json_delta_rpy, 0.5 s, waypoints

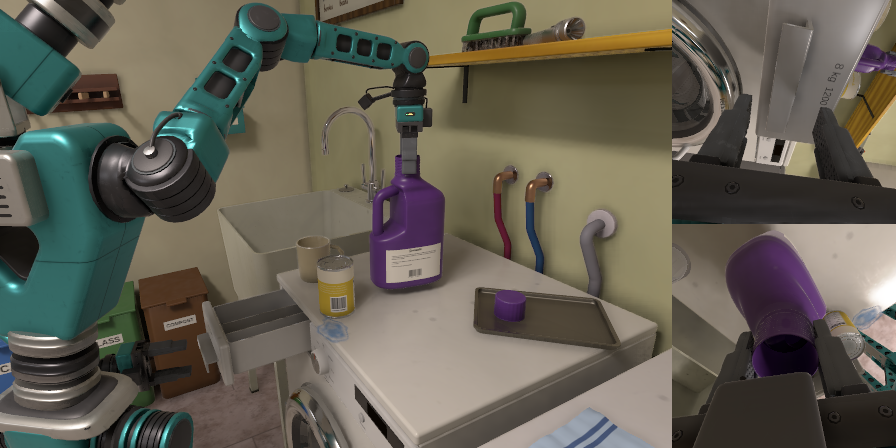R 446 -524 1133, 0 0 -100, -100 -9 0, 52. L 249 -52 757, 40 -92 0, 0 0 100, 56. Camera -455 -547 1311, 93 19 -32, 18 -98 -5

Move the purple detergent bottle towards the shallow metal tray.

{"right": {"position": {"x": -2.6, "y": -31.0, "z": -14.9}, "rotation": {"roll": -0.4, "pitch": -0.1, "yaw": 10.6}, "grip": 0.45}, "left": {"position": {"x": 0.0, "y": 0.1, "z": 0.0}}}
